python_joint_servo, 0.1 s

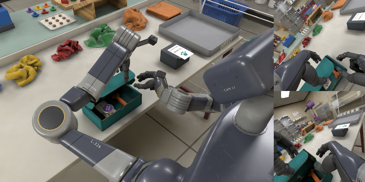R joints 27 46 -76 129 -22 -110 132, 487 -105 925, 83 36 -43, 42 -91 4, 25, tips 15 27 124, 24 67 125, 7 67 125, -10 40 66, -22 39 59. L joints 11 106 -74 81 77 -87 51, 516 -44 984, -5 1 -100, -94 34 5, 56, tips 16 -11 124, 24 -82 126, 6 -82 126, -10 -40 66, -21 -39 60. Torso joints 410. Base. Camera -29 382 1555, 53 -49 -69, -68 -73 0
right.servo_j([0.464, 0.810, -1.334, 2.243, -0.391, -1.924, 2.296])
right.gripper.move(0.025)
right.move_thumb(0.015, 0.027, 0.124)
right.move_index(0.024, 0.067, 0.125)
right.move_middle(0.007, 0.067, 0.125)
right.move_ring(-0.010, 0.040, 0.066)
right.move_little(-0.022, 0.039, 0.059)
left.servo_j([0.199, 1.854, -1.287, 1.409, 1.346, -1.511, 0.885])
left.gripper.move(0.056)
left.move_thumb(0.016, -0.011, 0.124)
left.move_index(0.024, -0.082, 0.126)
left.move_middle(0.006, -0.082, 0.126)
left.move_ring(-0.010, -0.040, 0.066)
left.move_little(-0.021, -0.039, 0.060)
torso.move(0.410)
base.move(0.000, 0.000, 0.000)

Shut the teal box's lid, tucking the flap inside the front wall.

right.servo_j([0.732, 0.850, -1.308, 2.352, -0.136, -1.666, 2.028])
right.gripper.move(0.031)
right.move_thumb(0.015, 0.024, 0.124)
right.move_index(0.024, 0.070, 0.125)
right.move_middle(0.007, 0.070, 0.125)
right.move_little(-0.021, 0.039, 0.059)
left.servo_j([0.195, 1.857, -1.290, 1.404, 1.347, -1.516, 0.882])
left.gripper.move(0.057)
left.move_thumb(0.016, -0.010, 0.124)
left.move_little(-0.021, -0.039, 0.059)
